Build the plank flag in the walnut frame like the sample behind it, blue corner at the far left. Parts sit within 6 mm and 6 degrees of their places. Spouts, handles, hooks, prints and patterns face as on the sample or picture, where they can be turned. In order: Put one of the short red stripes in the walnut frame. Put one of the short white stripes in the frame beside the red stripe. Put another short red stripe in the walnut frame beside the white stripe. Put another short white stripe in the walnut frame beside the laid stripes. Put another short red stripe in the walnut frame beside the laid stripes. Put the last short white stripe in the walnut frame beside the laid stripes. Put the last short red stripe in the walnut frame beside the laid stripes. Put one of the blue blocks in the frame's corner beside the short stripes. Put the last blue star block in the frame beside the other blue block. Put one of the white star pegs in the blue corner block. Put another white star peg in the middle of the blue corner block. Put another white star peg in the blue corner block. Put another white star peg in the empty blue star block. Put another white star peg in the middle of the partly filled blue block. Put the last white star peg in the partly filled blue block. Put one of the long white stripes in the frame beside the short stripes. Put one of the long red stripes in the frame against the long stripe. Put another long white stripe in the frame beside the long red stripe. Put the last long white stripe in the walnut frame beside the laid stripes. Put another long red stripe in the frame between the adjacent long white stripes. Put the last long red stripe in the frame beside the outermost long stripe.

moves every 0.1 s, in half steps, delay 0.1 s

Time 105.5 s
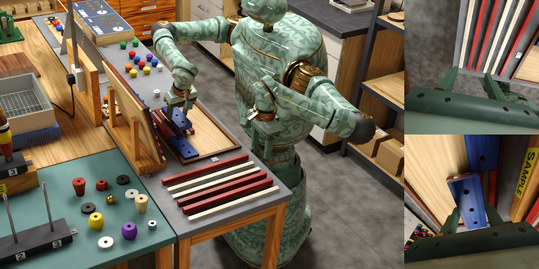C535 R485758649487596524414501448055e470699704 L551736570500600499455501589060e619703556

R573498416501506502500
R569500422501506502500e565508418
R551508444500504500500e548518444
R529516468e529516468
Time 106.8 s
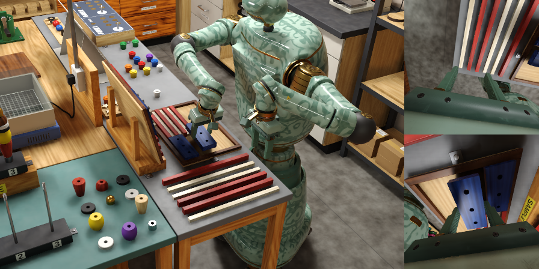C535 R505760627487596526412501453055e488700680 L551736570500600499455501589060e619703556

R501522497
R503514496
R503508496497500499500
R502504499495500498500
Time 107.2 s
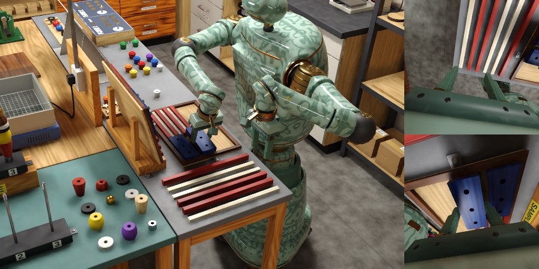C535 R505765626487596526411500454055e489703679 L551736570500600499455501589060e619703556

R502502499494502496500
R500502500494502496500
R500504500494500496500
R501504502492500497500
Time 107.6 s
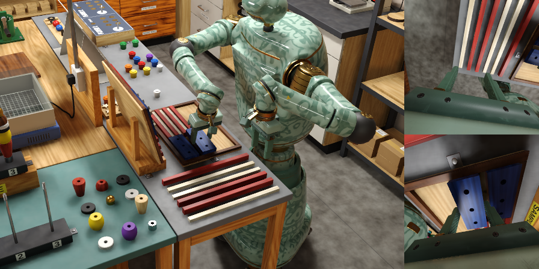C535 R505766626489597522411500454055e487704681 L551736570500600499455501589060e619703556

R501506502494500496500
R501506502495500498500
R501506502495500498500
R499506503495500498500
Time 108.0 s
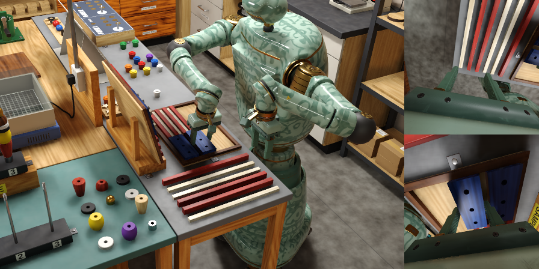C535 R505767626491598518411500454055e485706683 L551736570500600499455501589060e619703556

R499506503
hold
hold
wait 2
R501502502500500500510
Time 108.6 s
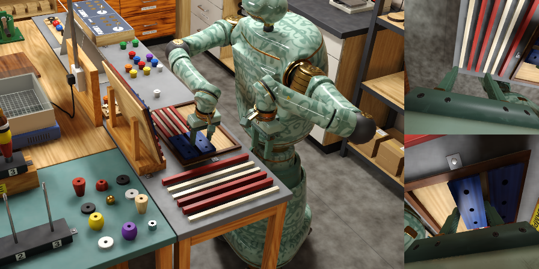C535 R505768626492598516411500454055e483708684 L551736570500600499455501589060e619703556

R501502502500500500505
hold
hold
R500496500
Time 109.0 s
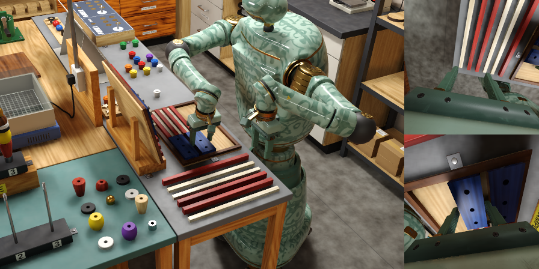C535 R505769627492598516411500454060e483708685 L551736570500600499455501589060e619703556

R502490499
R500482500
R501476502
R495472507500502500475
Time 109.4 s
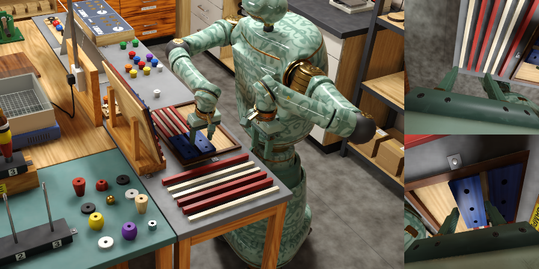C535 R505767626492598516411500454060e483707684 L551736570500600499455501589060e619703556

R485470516500504500500
R466474532497510499500
R443486552495516498500
R426494567495520498500e444502582
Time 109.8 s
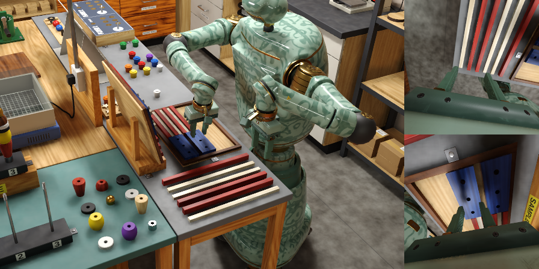C535 R502761630493599515410500457035e480702689 L551736570500600499455501589060e619703556

R422498573496522500500e448508590
R424500572496522500500
R425500569495522498500
R425500569495522498500
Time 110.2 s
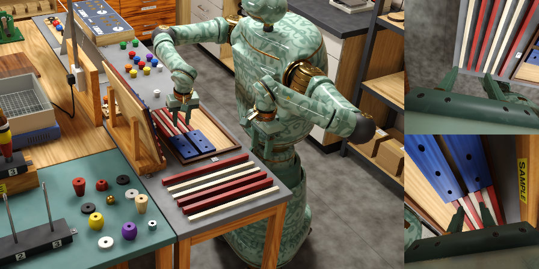C535 R485761644495599512404499472035e468703707 L551736570500600499455501589060e619703556

R424500572496522500500
R422500573496522500500
R423500570493522499500
R423500570493522499500
